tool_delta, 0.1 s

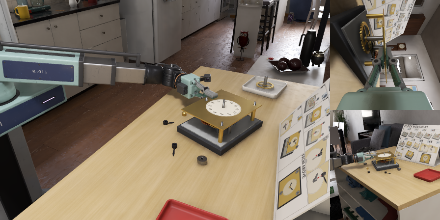R 146 409 795, 58 -1 -82, 0 -100 1, 2. Base. Camera 489, -1 50 87, 100 1 0

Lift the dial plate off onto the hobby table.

R500516500499500500498 B500500500
